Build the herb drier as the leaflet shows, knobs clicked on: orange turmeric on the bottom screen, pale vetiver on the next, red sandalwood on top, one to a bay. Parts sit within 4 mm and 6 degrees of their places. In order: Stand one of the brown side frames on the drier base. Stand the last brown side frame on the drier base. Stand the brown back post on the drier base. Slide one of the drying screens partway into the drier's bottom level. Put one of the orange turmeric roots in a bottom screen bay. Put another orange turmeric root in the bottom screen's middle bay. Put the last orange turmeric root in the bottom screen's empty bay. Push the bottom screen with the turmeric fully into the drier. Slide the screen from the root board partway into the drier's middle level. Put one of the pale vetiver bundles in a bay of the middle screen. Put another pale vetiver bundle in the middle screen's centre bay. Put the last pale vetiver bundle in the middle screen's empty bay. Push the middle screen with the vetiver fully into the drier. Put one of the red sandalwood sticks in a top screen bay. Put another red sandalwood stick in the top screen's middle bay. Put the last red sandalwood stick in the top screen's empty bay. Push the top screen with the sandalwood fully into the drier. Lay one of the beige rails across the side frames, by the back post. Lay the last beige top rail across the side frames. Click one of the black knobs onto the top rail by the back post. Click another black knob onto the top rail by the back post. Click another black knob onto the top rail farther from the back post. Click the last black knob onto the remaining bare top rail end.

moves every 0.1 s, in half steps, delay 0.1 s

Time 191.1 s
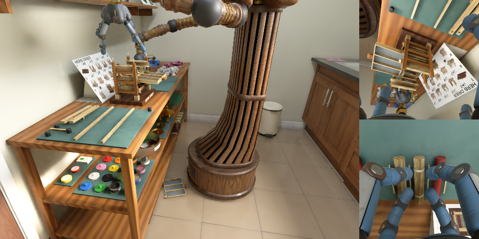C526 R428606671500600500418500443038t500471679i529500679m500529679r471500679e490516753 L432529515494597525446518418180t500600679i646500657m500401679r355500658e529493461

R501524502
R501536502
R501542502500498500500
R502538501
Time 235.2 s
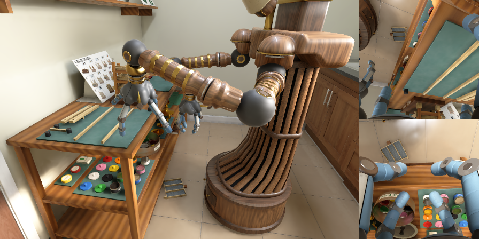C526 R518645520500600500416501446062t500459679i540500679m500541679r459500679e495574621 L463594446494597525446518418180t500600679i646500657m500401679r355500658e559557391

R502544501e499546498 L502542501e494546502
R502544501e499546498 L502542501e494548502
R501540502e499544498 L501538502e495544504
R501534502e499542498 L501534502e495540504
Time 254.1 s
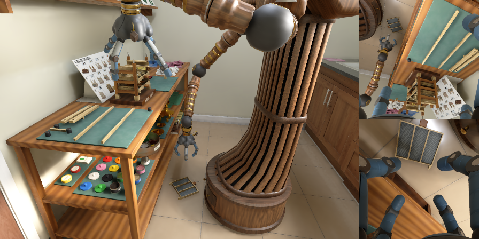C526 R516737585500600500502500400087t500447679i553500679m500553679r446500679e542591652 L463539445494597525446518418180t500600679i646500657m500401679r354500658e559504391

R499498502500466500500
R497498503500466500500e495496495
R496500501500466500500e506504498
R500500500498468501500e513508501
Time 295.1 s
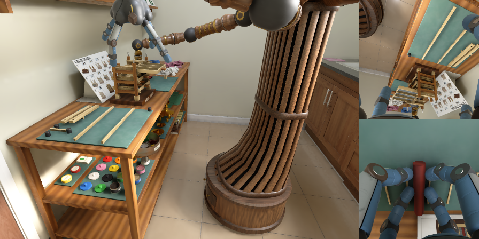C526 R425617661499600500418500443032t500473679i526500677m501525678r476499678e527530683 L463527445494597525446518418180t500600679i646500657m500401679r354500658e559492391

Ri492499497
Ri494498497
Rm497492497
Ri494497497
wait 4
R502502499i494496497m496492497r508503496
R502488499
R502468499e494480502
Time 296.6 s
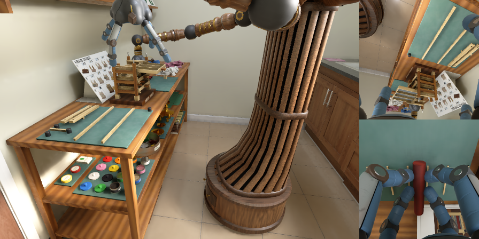C526 R426605660499600501418499443029t500475678i524501677m501524678r477498677e528523687 L463527446494597525446518418180t500600679i646500657m500401679r354500658e560492391

R570430454500500500500e530480535
R575436448498500501500e529484531
R575436448m494492496r509505496
R577436448499502498500
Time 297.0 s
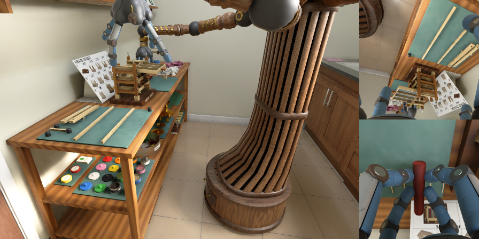C526 R440589650497600501418498443029t500475678i524501677m501524678r477498677e536518696 L463527446494597525446518418180t500600679i646500657m500401679r354500658e560492391

R577436448499502498500
R575436448e514480515
R575436448498500501500i494494497r510506495e512476513
R576436446e507478509
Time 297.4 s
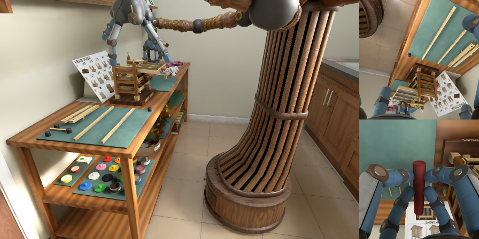C526 R456575639496600501417497444029t500476678i524501677m501524678r477499678e542514701 L463527446494597525446518418180t500600679i646500657m500401679r354500658e559492391

R573438442e496478501
R568442438499500498500e486468495
R553450423e472442487
R539460408i495493497r510506495e453440472
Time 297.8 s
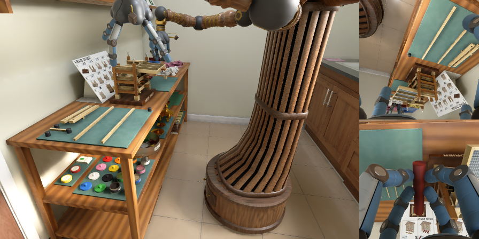C526 R471562626494600501417496444029t500476678i524501677m501524678r477499678e543508703 L463527446494597525446518418180t500600679i646500657m500401679r354500658e559492391

R519474397e435466452
R501488392e424490436
R490494391e421494426
R487500392e424498419
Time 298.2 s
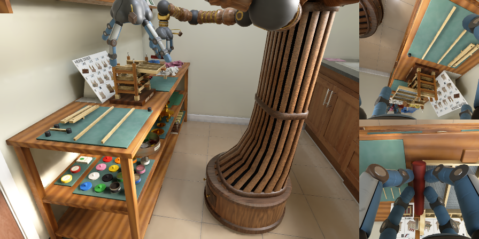C526 R476556604495600501417497444029t500476678i524501677m501524678r477499678e530499694 L463527445494597525446518418180t500600679i646500657m500401679r354500658e559492391

R485500394e429500418
R485500394e435498416
R482502397499500502500
R476502407m493491496r510507495
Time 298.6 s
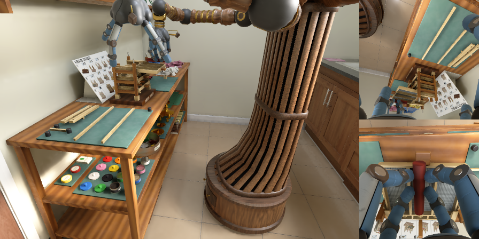C526 R472557580496600501417498444029t500476678i524501676m501524678r477499678e514498675 L463527445494597525446518418180t500600679i646500657m500401679r354500658e559492391

R461512442
R447520480
R450520506e493510483
R463516515e498506494 Le495502504
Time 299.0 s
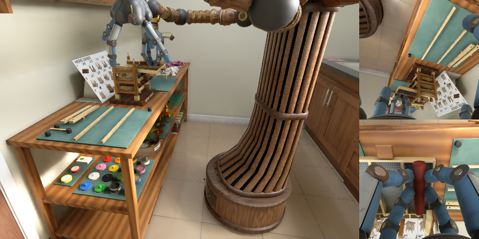C526 R463559566496600502417497444029t500476678i524501676m501524678r477499678e506499661 L463527445494597525446518418180t500600679i646500657m500401679r354500658e559492391

R482508511
hold
hold
hold
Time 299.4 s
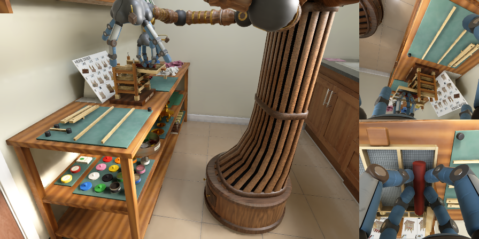C526 R458561567495600501417497444029t500476678i524501676m501524678r477499678e506500661 L463527445494597525446518418180t500600679i646500657m500401679r354500658e559492391

hold
hold
R502500506
hold
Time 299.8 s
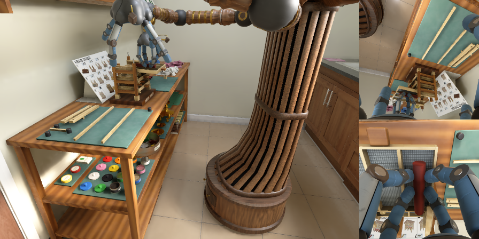C526 R458562567495600501417496444029t500476678i524501676m501524678r477499678e506500661 L463527445494597525446518418180t500600679i646500657m500401679r354500658e559492391

hold
hold
R501506504
R501516504500502500500
R499520504
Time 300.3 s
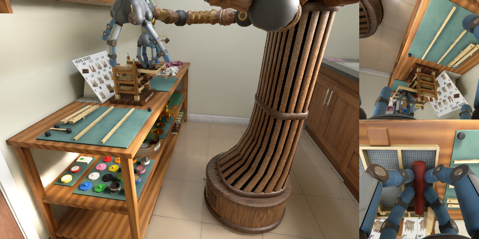C526 R458563568495600501417497445029t500476678i524501676m501524678r477499678e506500661 L463527445494597525446518418180t500600679i646500657m500401679r354500658e559492391

R499516504
R501510504
hold
hold
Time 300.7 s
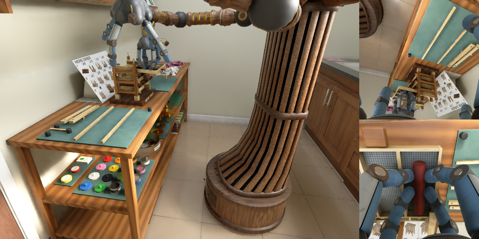C526 R457566568495600501416497445029t500476678i524501676m501524678r477499678e506503662 L463527445494597525446518418180t500600679i646500657m500401679r354500658e559492391

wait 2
Rt500506498i496496499m496493497r507504497
Rt500502499i499498500m498497499r502502499
Rt500499500i501500500m500501500r499500500
R502496501t500499500
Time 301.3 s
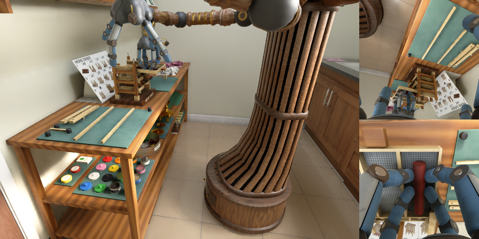C526 R457566568495600501416497445030t500475679i525502677m502524678r476499678e506503662 L463527445494597525446518418180t500600679i646500657m500401679r354500658e559492391

Rt500498500i502499500m499502500r498501500
Ri501499500
hold
hold
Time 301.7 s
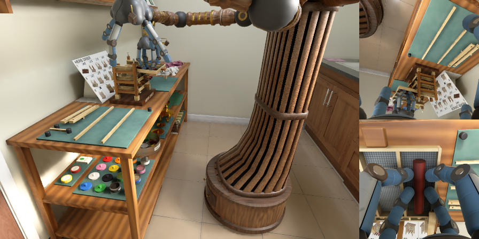C526 R457566568495600501416497445034t500473679i526501677m501526678r474499678e506502662 L463527445494597525446518418180t500600679i646500657m500401679r354500658e559492391

Ri499500500
R503496503i498500500
R503492503
R505480503
R511464503t500499500i501499500m500501500r498500500e496478495
R522448511t500498500i503499501m500502500e501470504
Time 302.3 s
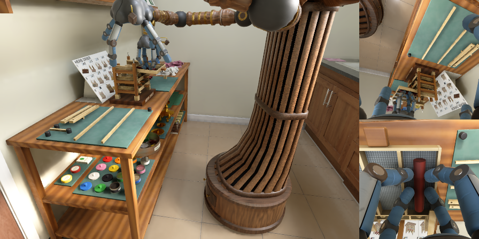C526 R458563568495600501416496445034t500473679i525501677m501526678r474499678e506500662 L463527445494597525446518418180t500600679i646500657m500401679r354500658e559492391

R528440527i504499501r497500500e510470522
R532460562i503500501r498500501e526484549
R528484594i502500501m499501501e543500571
R526498609e553508579
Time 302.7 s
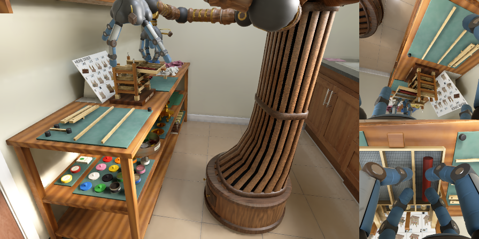C526 R463554574494600501417496445037t500471679i528500678m501528678r472499678e510496669 L463527445494597525446518418180t500600679i646500657m500401679r354500658e559492391

R526500609e556506576
R526500607
R525502605
R519506607e566508565
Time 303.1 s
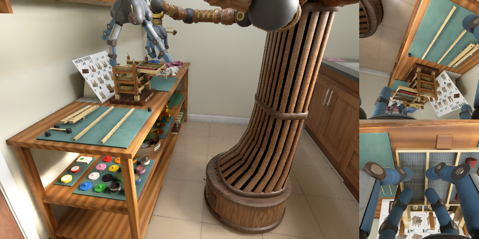C526 R468554598495600501417496445038t500471679i529500679m500529679r471499679e524497687 L463527446494597525446518418180t500600679i646500657m500401679r354500658e559492391

R511512607501500498500e564510557
R496520605e554516543
R483528602e547516535
R473538597e536520523
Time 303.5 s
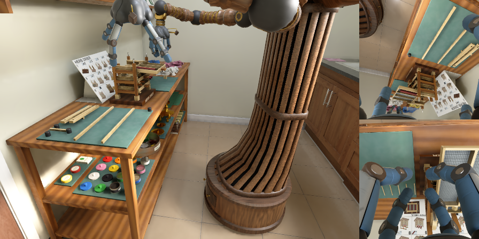C526 R470556621495600501417496445038t500471679i529500679m500529679r471499679e539500701 L463527445494597525446518418180t500600679i646500657m500401679r354500658e559493391

R465542593501500498500e528524517
R462546587e517520510
R459546586e512522505
R458544586501498502500e509520504
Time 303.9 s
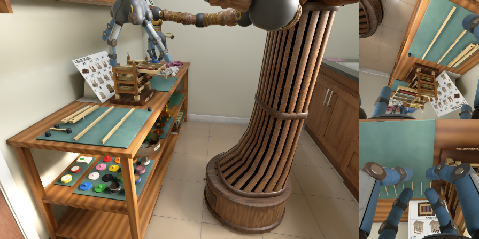C526 R463566642497600500417498445038t500471679i529500679m500529679r471499679e547505706 L463527446494597525446518418180t500600679i646500657m500401679r354500658e559492391

R458544586500498500500e504518501
R458546588e497516497
R458544586
R458544586502500501500
